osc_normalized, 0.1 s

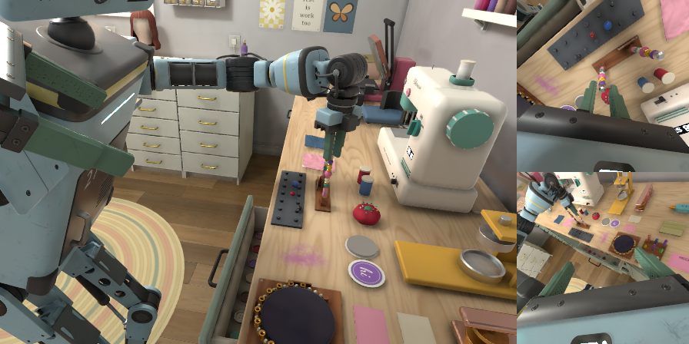R 268 -319 410, 62 48 -62, 49 -86 -17, 110. L 617 133 164, 0 0 -100, 83 56 0, 23. Base. Camera 406 -601 529, 3 86 -50, 100 -1 4

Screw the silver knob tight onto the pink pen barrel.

[0.000, 0.000, 0.000, 0.000, 0.000, 0.000, -1.00, 0.000, 0.000, 0.000, 0.001, 0.000, -0.005, 0.65, 0.000, 0.000, 0.000]
